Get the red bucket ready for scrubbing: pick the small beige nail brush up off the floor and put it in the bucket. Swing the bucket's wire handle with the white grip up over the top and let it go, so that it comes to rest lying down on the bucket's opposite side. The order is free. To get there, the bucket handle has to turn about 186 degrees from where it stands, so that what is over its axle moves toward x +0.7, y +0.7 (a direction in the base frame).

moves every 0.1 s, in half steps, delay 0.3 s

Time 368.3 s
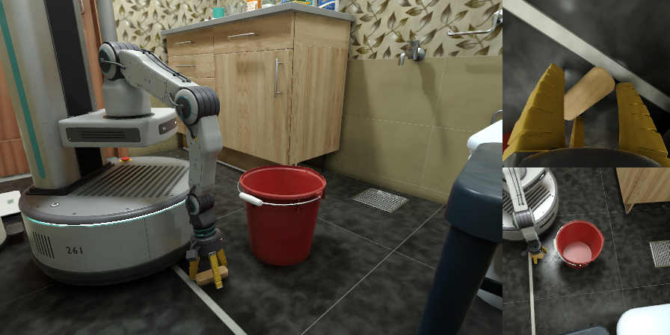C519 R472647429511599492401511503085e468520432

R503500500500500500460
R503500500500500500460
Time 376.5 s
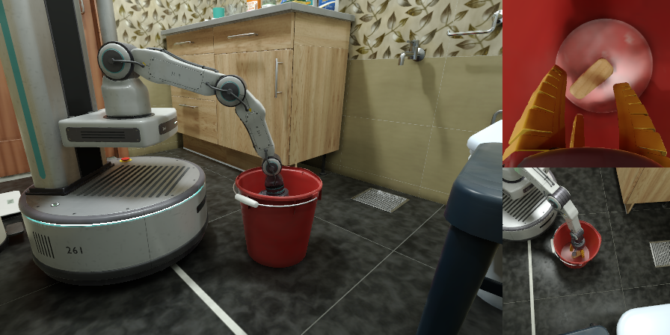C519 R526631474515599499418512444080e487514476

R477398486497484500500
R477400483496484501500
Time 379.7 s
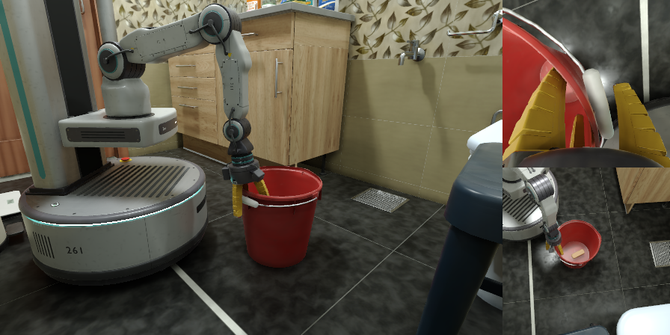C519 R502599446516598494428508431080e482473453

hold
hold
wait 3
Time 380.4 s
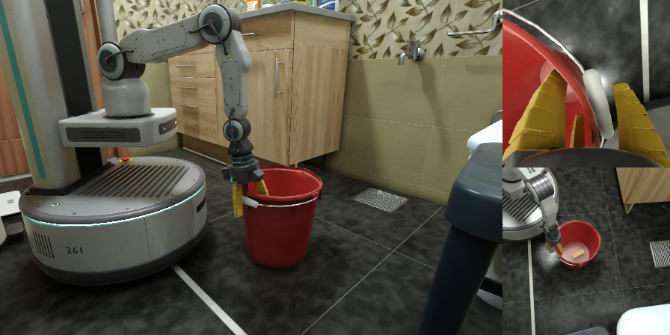C519 R502599446516598494428508431074e482473453

hold
hold
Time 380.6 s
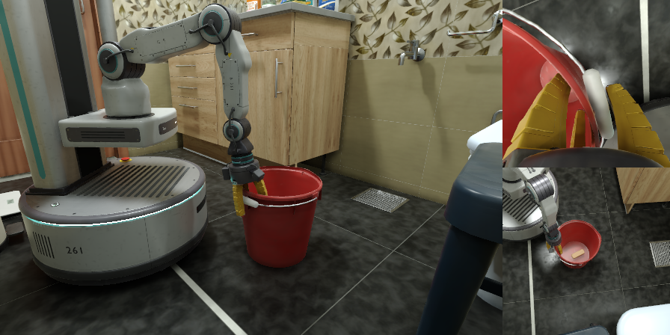C519 R502599446516598494428508431058e482473453

R497500500
R496500499
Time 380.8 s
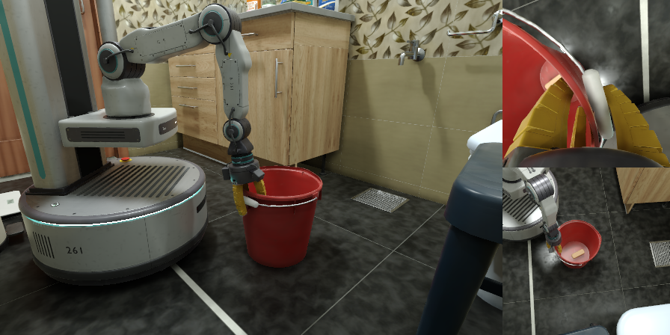C519 R501599446516598494428508431042e482473453

R496494499
R497484497
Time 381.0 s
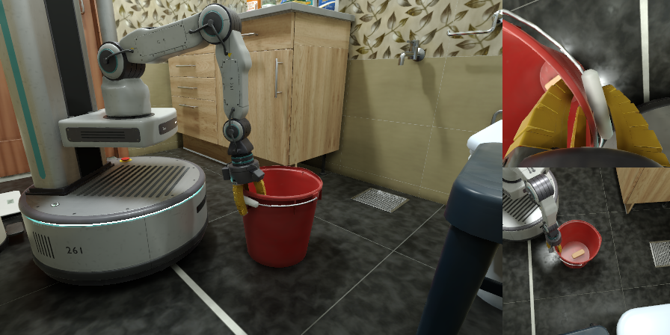C519 R501599446516598494428508431041e482473453

R499472499
R499460501
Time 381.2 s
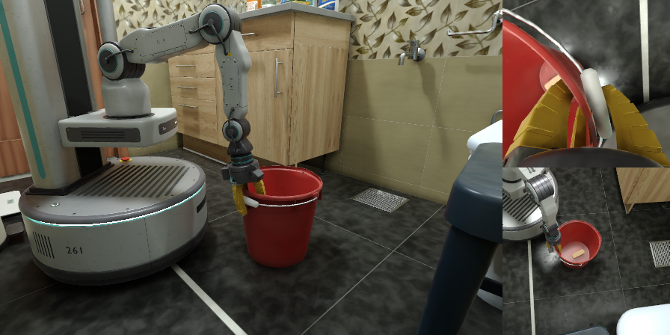C519 R501599446516598494428508431041e482473453

R501446504
R504436504
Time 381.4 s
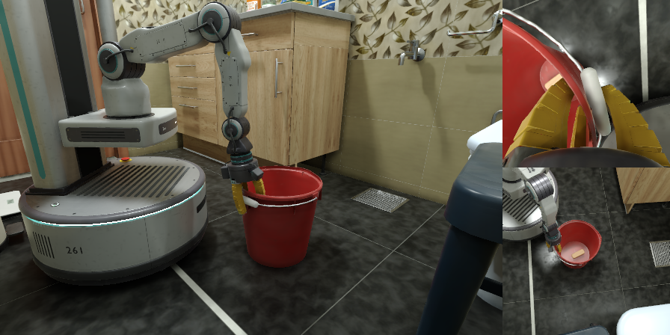C519 R501597446516598494428508431041e482472453

R509432508
R513430515
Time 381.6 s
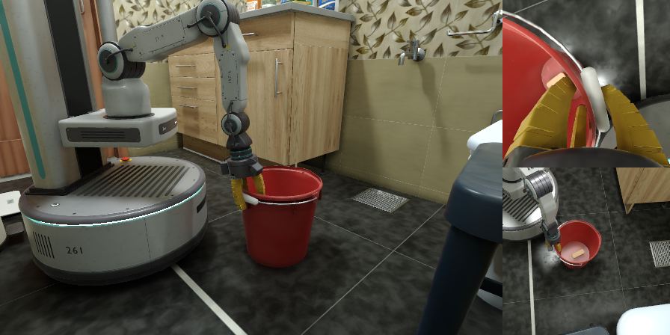C519 R501593446516598494428508431041e481468453

R519428521
R526428525503500500500
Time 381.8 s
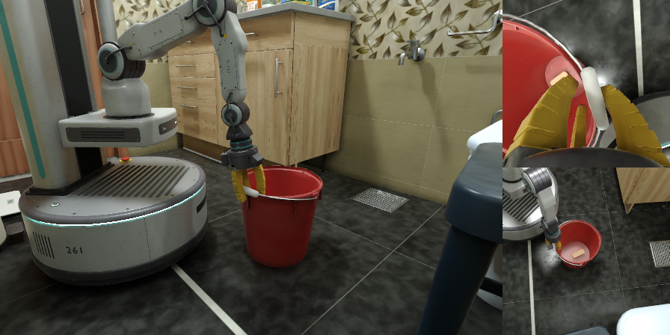C519 R501586447517598494428508431041e479461455

R533432532
R539436538
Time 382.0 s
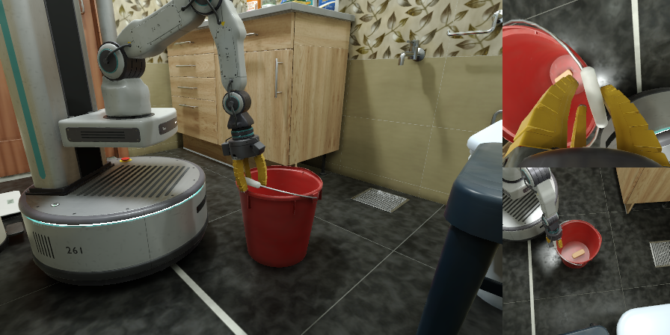C519 R502579448517598494428508431041e476454457

R547450546503500500500
R556466552503500500500
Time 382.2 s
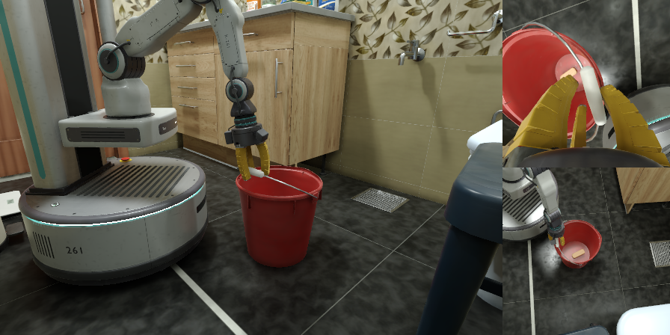C519 R505571451517598495428509431041e473448460

R562484557503500500500
R566496561503500500500
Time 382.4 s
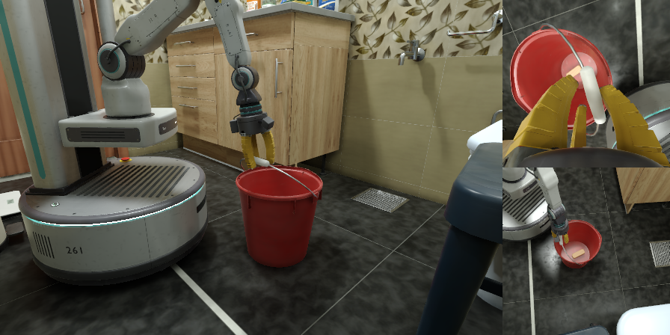C519 R509564455517598496428509431041e471443464

R566504561503500500500
R564506560
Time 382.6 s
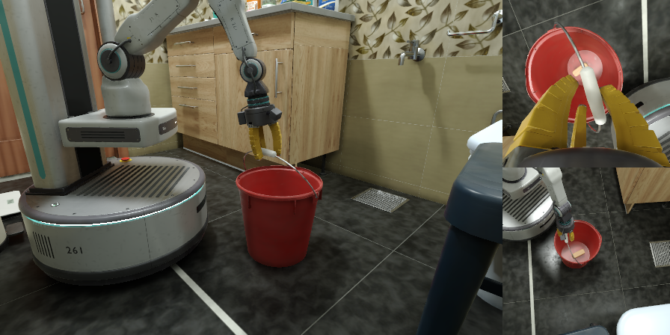C519 R515559460517599497428510431041e471442468

R559510557503500497500
R553514552
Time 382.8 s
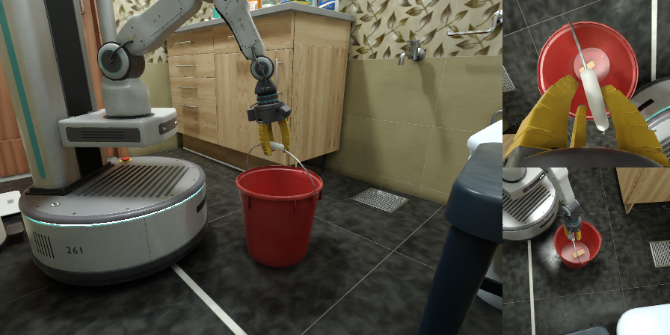C519 R522559467517599498428511431041e474445473

R547520546501500499500
R540524542
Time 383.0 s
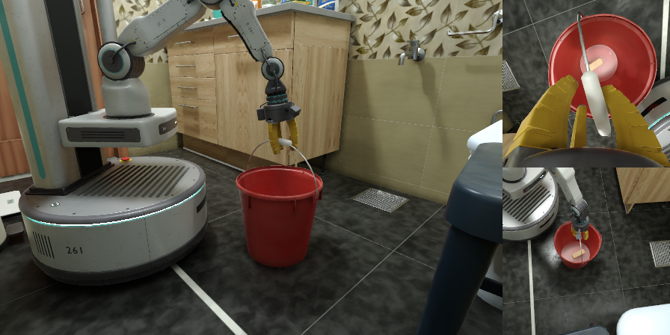C519 R529559473516599499428511431041e476448476

R529520531
hold
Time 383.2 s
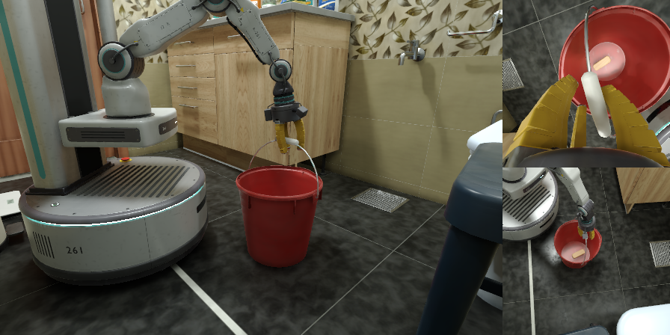C519 R535561479517599500428512431041e479452480

R503500503
hold
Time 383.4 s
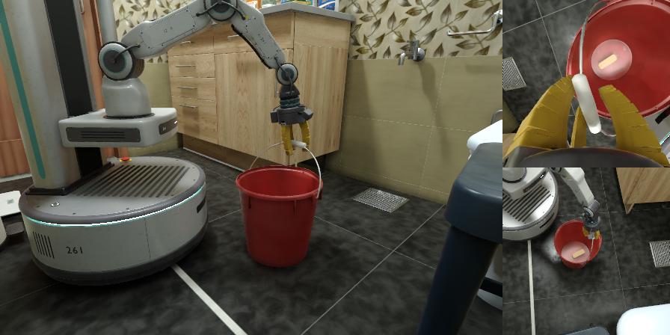C519 R539564483517599500428512431041e481457482

R500498500500500500500
hold
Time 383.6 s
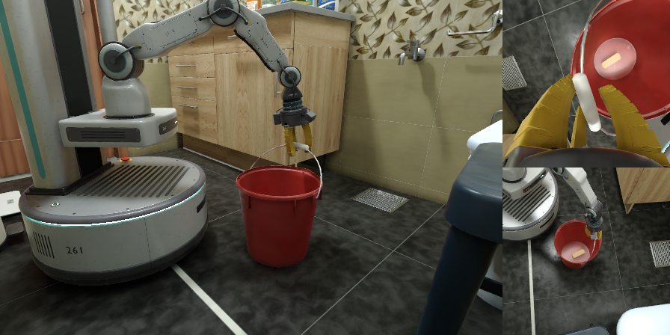C519 R541565485517599500428513431041e482459483

hold
R500488500500500500530
R499474501
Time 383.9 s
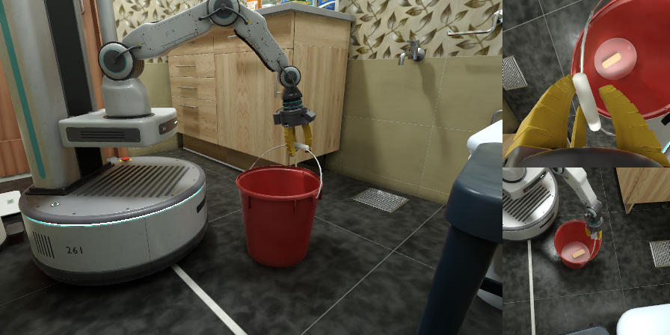C519 R541565485517599500428513431041e482459483

R500462503501498499500
R499454504500498497500
